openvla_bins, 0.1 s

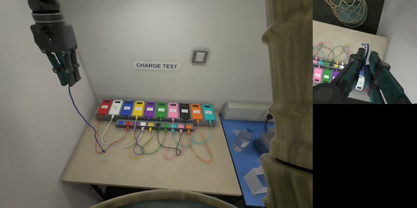R -265 -82 466, -1 81 59, -99 -9 10, 11. Base. Camera 1674, 0 -71 -70

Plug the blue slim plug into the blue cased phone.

128 128 128 128 128 128 0 128 128 128
